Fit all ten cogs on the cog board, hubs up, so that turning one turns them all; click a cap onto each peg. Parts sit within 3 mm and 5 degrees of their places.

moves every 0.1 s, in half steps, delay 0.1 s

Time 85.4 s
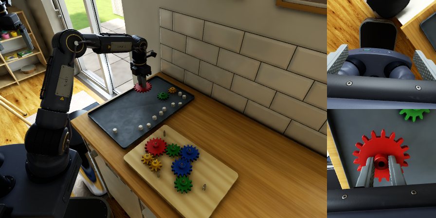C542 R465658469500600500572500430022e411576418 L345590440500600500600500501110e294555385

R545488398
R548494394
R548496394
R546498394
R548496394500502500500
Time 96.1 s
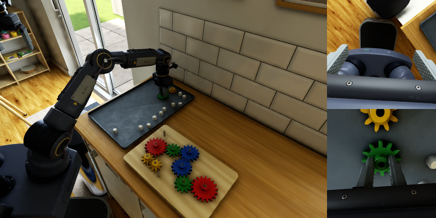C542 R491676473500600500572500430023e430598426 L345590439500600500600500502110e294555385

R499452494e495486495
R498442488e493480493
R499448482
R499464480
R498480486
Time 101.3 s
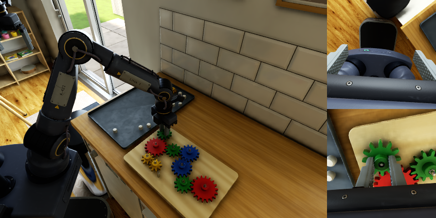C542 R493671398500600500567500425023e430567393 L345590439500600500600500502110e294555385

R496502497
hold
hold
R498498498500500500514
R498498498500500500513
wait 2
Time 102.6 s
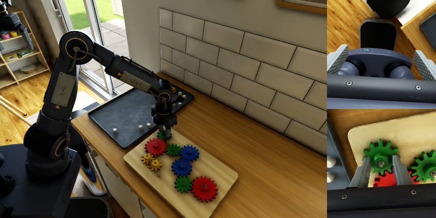C542 R493671398500600500566500425036e430566393 L345590439500600500600500502110e294555385

R506456562503500496500
R510470589505498497500
R513486608505498497500e498524550
R514496612505498495500e499530557
R514498614508498491500e499532553
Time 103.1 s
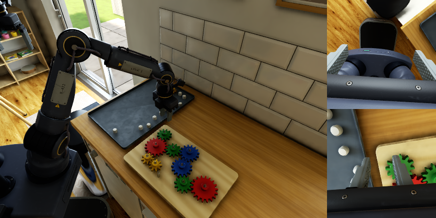C542 R496662416502600502567500426036e427567398 L345590439500600500600500502110e294555385

R514498610510496491500e500532547
R514498614510496491500
R514498610510498491500
R514498612510498489500
R514496610510496489500
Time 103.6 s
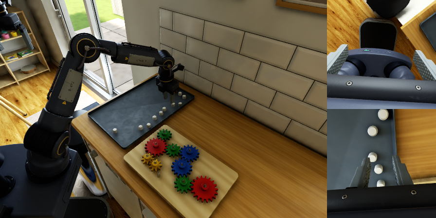C542 R500662447509599509569500428036e427577411 L345590439500600500600500501110e294555385

R514498612510496491500
R516502610510498491500
R514510602507498493500
R510520587507498493500
R508528560505498495500
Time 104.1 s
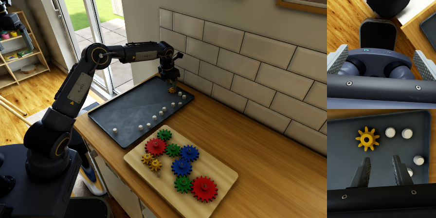C542 R504664478516597516571500430036e432595424 L345590440500600500600500502110e294555385

R504528535505498497500
R502520512
R500508502502500498500
hold
hold
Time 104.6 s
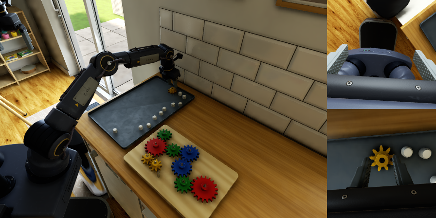C542 R505670486518597519572500430036e434600426 L345590439500600500600500501110e294555385

hold
hold
hold
R499496496
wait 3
R497512495e495508507
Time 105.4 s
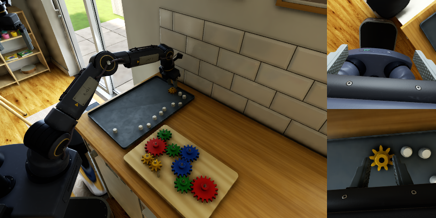C542 R505669485518596519572500430036e434600426 L345590439500600500600500502110e294555385

R497526495
R496530497
R498524498
R498514498
hold
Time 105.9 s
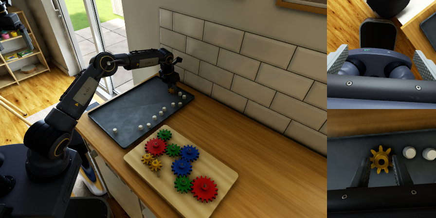C542 R505676485518596519572500430036e433602427 L345590439500600500600500502110e294555385

R496500497
hold
R498496498500500500464
hold
hold
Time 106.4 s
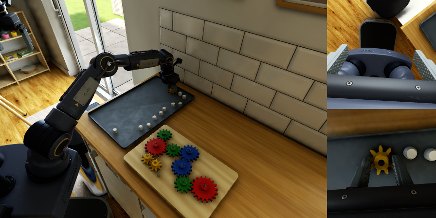C542 R505676485518597519572500430036e433602427 L345590439500600500600500502110e294555385

R498498498
hold
hold
R498492498
R498478498
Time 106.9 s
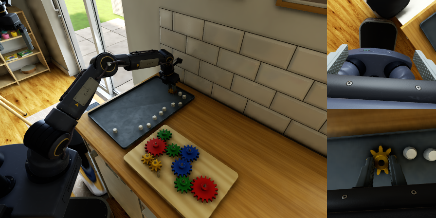C542 R505676485518597519572500430024e433602427 L345590439500600500600500502110e294555385

R499460496
R498444489
R494446485
R495456481
R495474483
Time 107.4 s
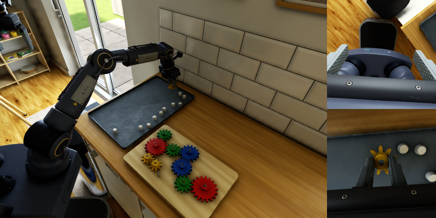C542 R505665483518596519572500430024e433597425 L345590439500600500600500502110e294555385

R496488489
hold
R498496498
hold
R497488491
R497474483
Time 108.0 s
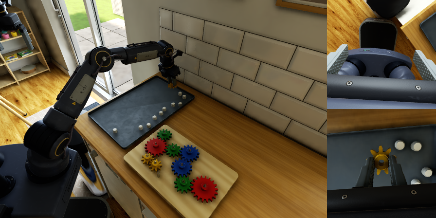C542 R504663481518597519572500430024e431594423 L345590439500600500600500502110e294555385

R492464460
R489466433500498500500
R487472409e470430459
R484482398500498500500
R485490396
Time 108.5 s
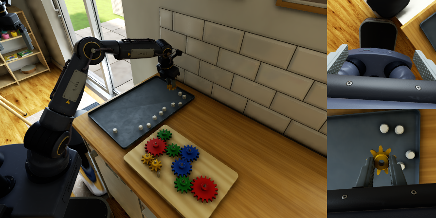C542 R502656464518596520573501431024e426578414 L345590439500600500600500501110e294554385

R486496390498498500500
R486498390498496500500
R484496390
R484496392500496500500
R484498392500496500500e493464430
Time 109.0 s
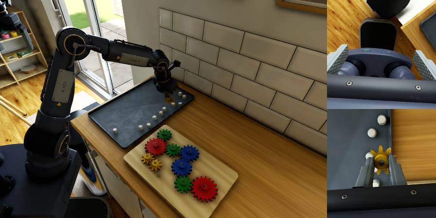C542 R499655435518596520575500433024e423564395 L345590439500600500600500502110e294555385

R484498390500496500500e494470428
R484498388498496500500
R484498388498496500500
R484496392500496502500
R485496394
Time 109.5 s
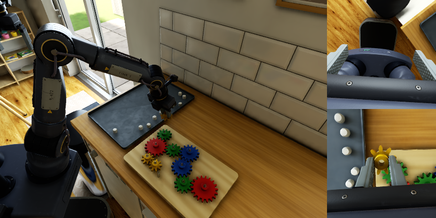C542 R495655406517596521577500436024e422557373 L345590439500600500600500502110e294555385

R485498392498496500500
R484498392
R484498392500496500500
R484498390
R484498390500498500500
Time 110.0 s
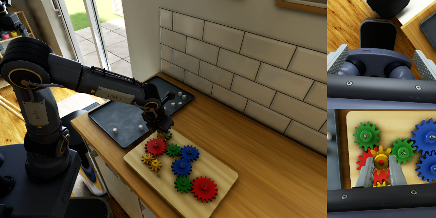C542 R492655378516596522579500439024e419557344 L345590439500600500600500502110e294555385

R485498392498496500500
R486500390
R484504398
R486508415500498500500
R489514441
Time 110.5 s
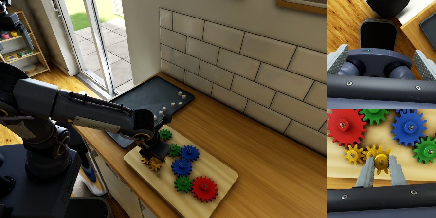C542 R488656351516596522581500441024e412560328 L345590439500600500600500502110e294555385

R495522471
R497520491
R498510500
hold
hold
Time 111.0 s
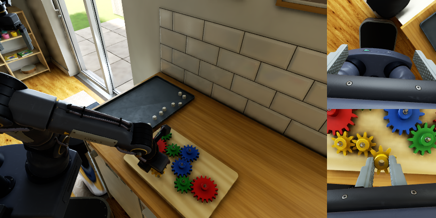C542 R488660348516596522581500441024e413561325 L345590439500600500600500502110e294555385

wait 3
R500500500
hold
R498498500
hold
hold
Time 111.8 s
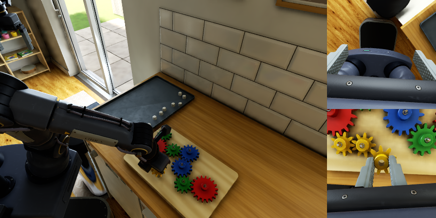C542 R488660348516596522581500441024e414561325 L345590439500600500600500502110e294555385

R498508502500498500500
R496518501
R496520501
R498518500
R498518500
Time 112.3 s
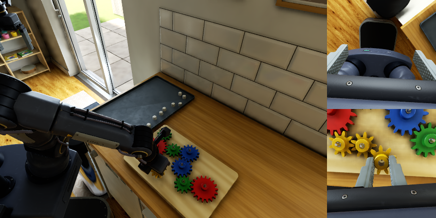C542 R488665348516596522581500442024e416562325 L345590439500600500600500502110e294555385

R498516500
R498508500
hold
hold
R498508500
R498518500
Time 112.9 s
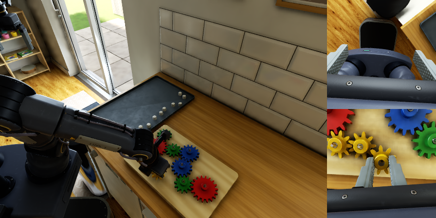C542 R488667348516596522581500442024e418563324 L345590439500600500600500502110e294555385

R498522500
R498520500
R498512500
hold
hold
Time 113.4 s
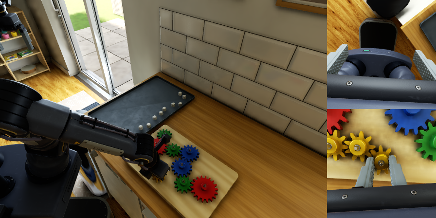C542 R488672348516596522581500442024e420565323 L345590439500600500600500502110e294555385

R496500499500498500514
R496500499500498500512
hold
hold
hold
hold
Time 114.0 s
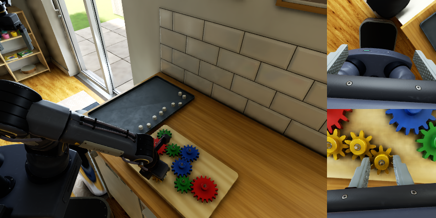C542 R488672348515596522582500442036e420565323 L345590439500600500600500502110e294555385

R498494498
R498482500
R499468504500502500491
R504458523498502502500
R509456546
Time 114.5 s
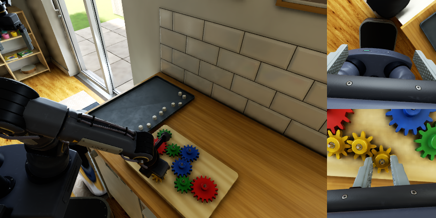C542 R488668349515596522581500442027e418563326 L345590439500600500600500502110e294555385

R512466577497502504500
R512480597495504505500
R507492607493506505500
R499498605493506507500
R490498598493506507500
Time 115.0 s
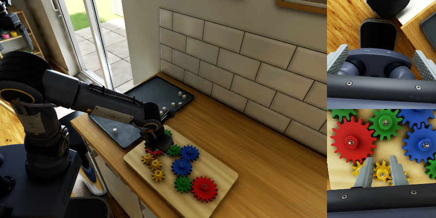C542 R491662372512598516579500439027e424558346 L345590439500600500600500502110e294555385

R484496595493506507500
R477498591491506507500
R468500596491506507500
R459504601491508507500
R451508599492508509500
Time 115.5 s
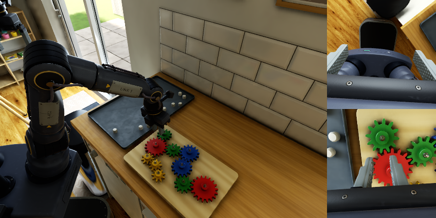C542 R485662397506600507576500434027e432561352 L345590439500600500600500502110e294555385

R449520589493506507500
R454530571493504505500
R466534547495504505500
R480534525
R491522507500502502500
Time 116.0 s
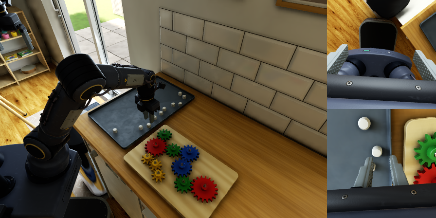C542 R475669416500600500572500431027e447571355 L345590439500600500600500502110e294555385

R494508499
hold
hold
hold
hold
R498514498
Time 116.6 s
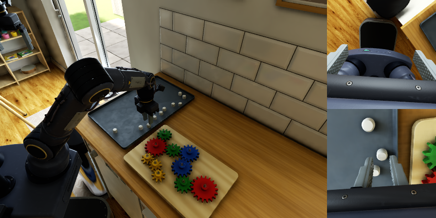C542 R474672417500600500572500430027e448572355 L345590439500600500600500502110e294555385

R499530496
R499536496
R498528498
R496516497
R496506497
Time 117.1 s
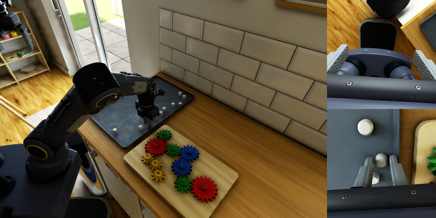C542 R474679416500600500572500430027e452576355 L345590439500600500600500502110e294555385

hold
hold
R498498498500500500473
hold
hold
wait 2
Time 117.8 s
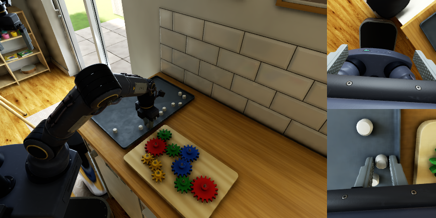C542 R474680416500600500572500430020e453576356 L345590439500600500600500502110e294555385

hold
R498496500
R498484500
R498470498
R501454492
R506444489e462466496
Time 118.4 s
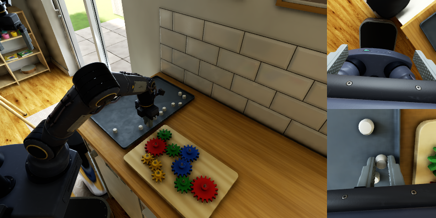C542 R474676416500600500572500430020e449573355 L345590439500600500600500502110e294555385

R509450485
R509464483
R504482488
hold
hold
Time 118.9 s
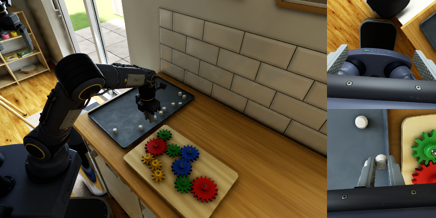C542 R476666413500600500572500430020e444568354 L345590439500600500600500502110e294555385

hold
R501480492
R507462483
R520452463
R534456445
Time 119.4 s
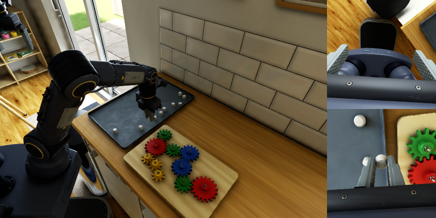C542 R477661411500600500572500430020e441566354 L345590439500600500600500502110e294555385

R544468428
R552480417
R555488412
R556494410e501502482
R556496410
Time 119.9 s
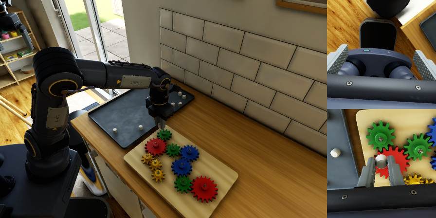C542 R491655392499600500572501430020e434562350 L345590439500600500600500502110e294555385

R555498412
R557498410
R557498412
R555498412
R553498412
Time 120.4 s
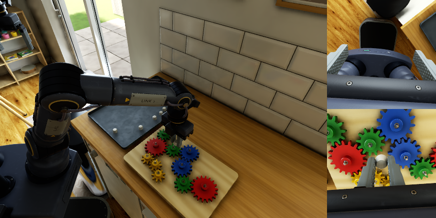C542 R506655369499600500572501430020e439567341 L345590439500600500600500502110e294555385

R555498412
R555500414e527536470
R555500414
R555500416
R547506425
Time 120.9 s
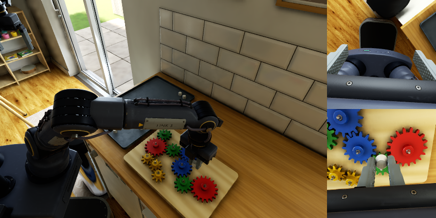C542 R522655346499600500572501430020e446577331 L345590439500600500600500502110e294555385

R537514437
R520520463
R506522487
R500514500
hold
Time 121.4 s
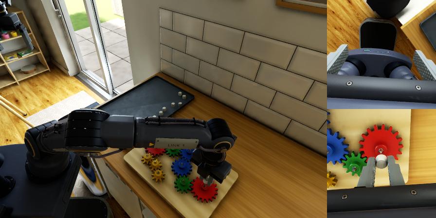C542 R529660335500600500572500430020e452586326 L345590439500600500600500502110e294555385

hold
hold
R498512500
R498526500
R498530500
R498522500
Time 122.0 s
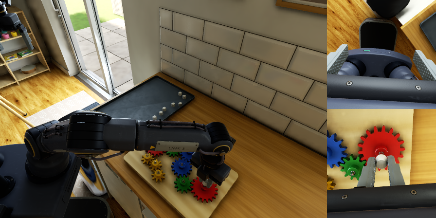C542 R529664335500600500572500430020e453587326 L345590439500600500600500502110e294555385

R498518500
R498516500
R498516500
R498516500
hold
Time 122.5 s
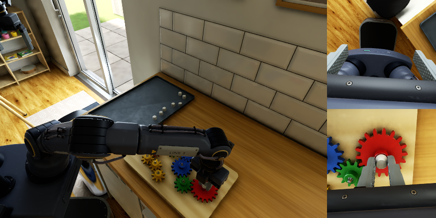C542 R529669335500600500572500430020e454589325 L345590439500600500600500502110e294555385

hold
R498508498500500500500
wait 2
R498502498
R498496498
R498494498
hold
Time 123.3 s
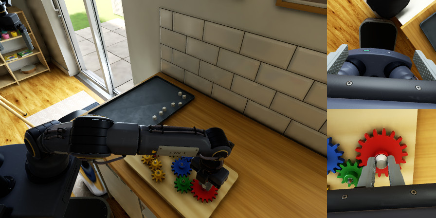C542 R529669335500600500572500430020e454589325 L345590439500600500600500501110e294555385

hold
R498494498498500500514
R498494498498500500512
hold
hold
hold
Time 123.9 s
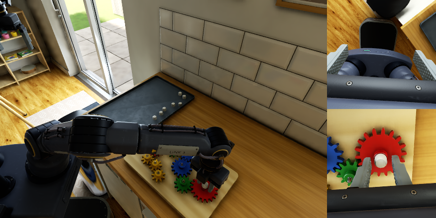C542 R529668335500600499572500430034e454589325 L345590439500600500600500502110e294555385

hold
R496492501
R496478501
R484466510
R465462525
R444468541e460444520
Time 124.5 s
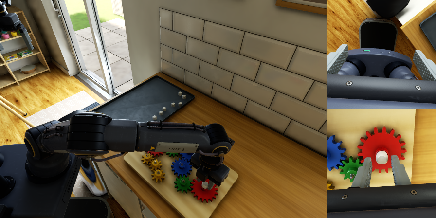C542 R528664336500600499572500430032e452587326 L345590439500600500600500502110e294555385

R430480555e453436529
R424492564e452440533
R422496568502500500500e453446537
R423498572
R425498575
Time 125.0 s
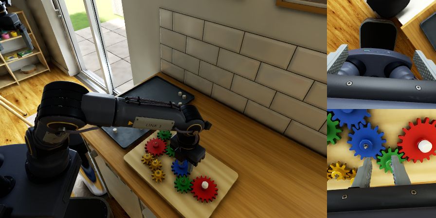C542 R508660353500600500572499430032e438568336 L345590439500600500600500502110e294555385

R427498575
R426498577
R430498578
R434498580
R436500581
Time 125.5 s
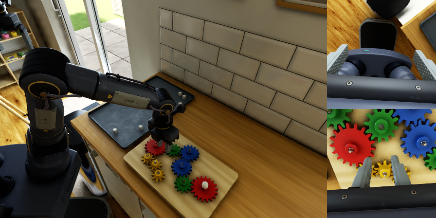C542 R490660373500600500572499430032e427559351 L345590439500600500600500502110e294555385

R438500581
R440498583e458484580
R441498587e463488563
R443502588e473494550
R447512586e478500557
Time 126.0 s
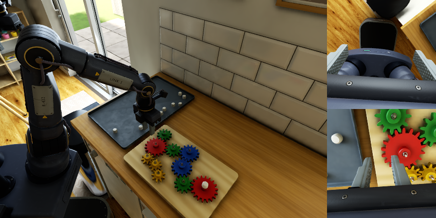C542 R474661396500600500572499430032e417555369 L345590440500600500600500502110e294555385

R455526578e483506568
R466538561e488512571
R477544541
R487538518
R495524505
